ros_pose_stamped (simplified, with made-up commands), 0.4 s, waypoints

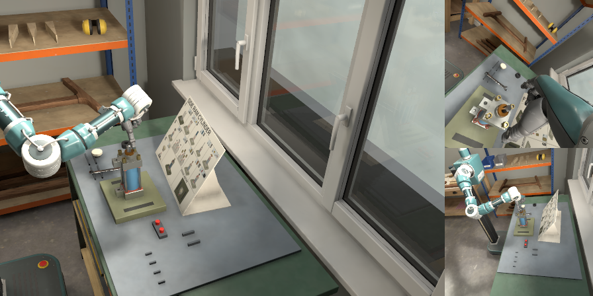R 498 -209 1071, 4 2 -100, -2 100 1, 72, tips 15 -12 123, 15 106 124, 6 43 74, -10 40 66, -21 39 59. Base. Camera 209 -1514 1920, 37 74 -56, 91 -41 6
pose: {position: {x: 0.4981, y: -0.2091, z: 1.0711}, orientation: {x: -0.011, y: 1.000, z: 0.008, w: 0.022}}
gripper: {position: 0.0715}
thumb: {thumb_x: 0.0154, thumb_y: -0.0120, thumb_z: 0.1229}
index: {index_x: 0.0154, index_y: 0.1058, index_z: 0.1237}
middle: {middle_x: 0.0059, middle_y: 0.0433, middle_z: 0.0743}
ring: {ring_x: -0.0097, ring_y: 0.0405, ring_z: 0.0657}
little: {little_x: -0.0209, little_y: 0.0392, little_z: 0.0593}
base: {forward: 0.0000, left: 0.0000, turn_left: 0.000}

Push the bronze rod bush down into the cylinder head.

pose: {position: {x: 0.4941, y: -0.2133, z: 1.0694}, orientation: {x: -0.050, y: 0.997, z: 0.023, w: 0.056}}
gripper: {position: 0.0491}
thumb: {thumb_x: 0.0154, thumb_y: 0.0061, thumb_z: 0.1243}
index: {index_x: 0.0154, index_y: 0.0935, index_z: 0.1251}
middle: {middle_x: 0.0058, middle_y: 0.0436, middle_z: 0.0744}
ring: {ring_x: -0.0099, ring_y: 0.0405, ring_z: 0.0653}
little: {little_x: -0.0206, little_y: 0.0393, little_z: 0.0593}
base: {forward: -0.0001, left: -0.0001, turn_left: 0.001}
